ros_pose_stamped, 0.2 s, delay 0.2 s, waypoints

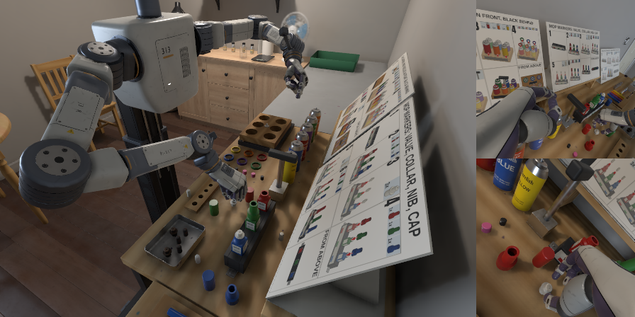R 419 -158 40, 0 0 -100, 97 26 0, 13, tips 15 27 124, 15 67 125, 6 43 74, -10 40 66, -21 39 59. L 455 154 284, -26 -72 -64, -94 34 0, 0, tips 33 -78 95, 28 -110 121, 5 -40 64, -9 -38 59, -22 -37 55. Base. Camera 684 -635 601, -37 71 -60, 89 46 -1
right_pose: {position: {x: 0.4187, y: -0.1578, z: 0.0397}, orientation: {x: -0.609, y: -0.793, z: 0.000, w: 0.000}}
right_gripper: {position: 0.0135}
right_thumb: {thumb_x: 0.0148, thumb_y: 0.0265, thumb_z: 0.1245}
right_index: {index_x: 0.0154, index_y: 0.0669, index_z: 0.1252}
right_middle: {middle_x: 0.0064, middle_y: 0.0431, middle_z: 0.0741}
right_ring: {ring_x: -0.0096, ring_y: 0.0402, ring_z: 0.0659}
right_little: {little_x: -0.0215, little_y: 0.0394, little_z: 0.0593}
left_pose: {position: {x: 0.4553, y: 0.1535, z: 0.2842}, orientation: {x: 0.519, y: -0.743, z: 0.243, w: 0.346}}
left_gripper: {position: 0.0000}
left_thumb: {thumb_x: 0.0330, thumb_y: -0.0781, thumb_z: 0.0946}
left_index: {index_x: 0.0284, index_y: -0.1104, index_z: 0.1214}
left_middle: {middle_x: 0.0053, middle_y: -0.0405, middle_z: 0.0643}
left_ring: {ring_x: -0.0095, ring_y: -0.0378, ring_z: 0.0587}
left_little: {little_x: -0.0218, little_y: -0.0372, little_z: 0.0547}
base: {forward: 0.0000, left: 0.0000, turn_left: 0.000}

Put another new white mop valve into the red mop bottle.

right_pose: {position: {x: 0.4186, y: -0.1579, z: 0.0292}, orientation: {x: -0.609, y: -0.793, z: 0.000, w: 0.000}}
right_gripper: {position: 0.0086}
right_thumb: {thumb_x: 0.0148, thumb_y: 0.0315, thumb_z: 0.1245}
right_index: {index_x: 0.0154, index_y: 0.0629, index_z: 0.1251}
right_middle: {middle_x: 0.0063, middle_y: 0.0433, middle_z: 0.0741}
right_ring: {ring_x: -0.0096, ring_y: 0.0402, ring_z: 0.0657}
right_little: {little_x: -0.0212, little_y: 0.0393, little_z: 0.0590}
left_pose: {position: {x: 0.4558, y: 0.1536, z: 0.2845}, orientation: {x: 0.524, y: -0.741, z: 0.245, w: 0.340}}
left_thumb: {thumb_x: 0.0331, thumb_y: -0.0781, thumb_z: 0.0946}
left_index: {index_x: 0.0285, index_y: -0.1115, index_z: 0.1205}
left_middle: {middle_x: 0.0054, middle_y: -0.0405, middle_z: 0.0642}
left_ring: {ring_x: -0.0096, ring_y: -0.0375, ring_z: 0.0582}
left_little: {little_x: -0.0219, little_y: -0.0371, little_z: 0.0545}
base: {forward: 0.0000, left: 0.0006, turn_left: 0.000}
